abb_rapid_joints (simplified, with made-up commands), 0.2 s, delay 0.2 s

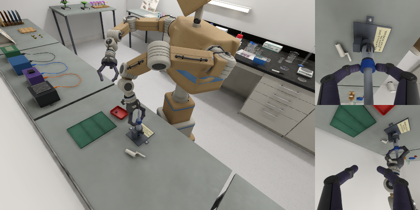R joints 83 37 -93 91 -26 12 -15, 504 -43 279, 26 83 -50, -95 30 0, 46, tips 0 -32 146, 0 31 146. L joints 103 -7 -142 75 -62 35 -157, 379 202 130, -23 30 -93, -80 -60 0, 31, tips 0 25 129, 0 -22 131. Torso joints 581. Base. Camera 540 752 808, -31 -66 -68, -93 35 9
T_ROB_R: MoveAbsJ [83.3,36.7,-92.5,91.3,-25.8,12.4,-14.5], v10, fine, tool0;
T_ROB_R: g_MoveTo 45.6;
T_ROB_R: Set_thumb [0.0,-31.5,146.1];
T_ROB_R: Set_index [0.0,30.7,146.4];
T_ROB_L: MoveAbsJ [103.1,-6.9,-141.7,74.8,-62.1,35.1,-156.9], v10, fine, tool0;
T_ROB_L: g_MoveTo 30.6;
T_ROB_L: Set_thumb [0.0,24.7,129.4];
T_ROB_L: Set_index [0.0,-22.4,130.7];
Set_torso [581.0];
Set_base [0.0,0.0,0.0];

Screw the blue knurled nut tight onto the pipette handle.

T_ROB_R: MoveAbsJ [83.3,36.7,-92.5,91.4,-25.8,12.3,-14.5], v10, fine, tool0;
T_ROB_R: g_MoveTo 45.8;
T_ROB_R: Set_thumb [0.0,-31.3,145.5];
T_ROB_R: Set_index [0.0,30.1,146.5];
T_ROB_L: MoveAbsJ [98.2,1.2,-134.8,65.5,-67.4,41.2,-134.6], v200, fine, tool0;
T_ROB_L: g_MoveTo 39.9;
T_ROB_L: Set_thumb [0.0,28.6,129.6];
T_ROB_L: Set_index [0.0,-27.9,130.5];
Set_base [0.0,-0.1,0.0];
